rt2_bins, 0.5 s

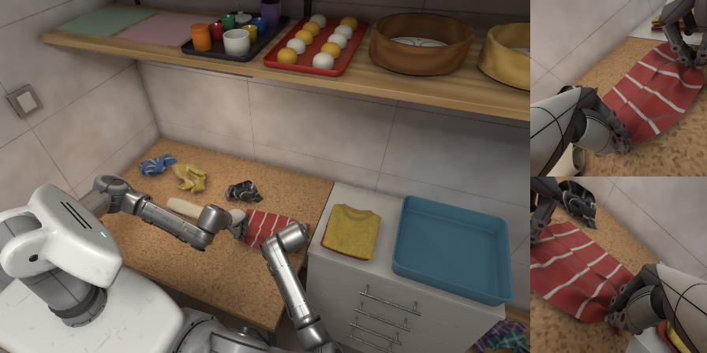R 598 -148 817, 0 -1 -100, 98 22 -1, 0, tips 17 42 135, 27 55 136, 7 53 135, -11 45 62. L 570 46 817, -2 0 -100, -99 10 2, 0, tips 16 -37 137, 26 -54 136, 6 -52 136, -11 -44 64. Base. Camera -28 -374 1806, 64 33 -69, 41 -91 -5

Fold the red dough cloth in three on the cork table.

0 128 128 132 128 128 128 255 128 128 128 128 128 128 128 128 128 128 129 127 129 129 132 128 128 128 255 128 128 128 128 128 128 128 128 128 128 127 126 128 128 128
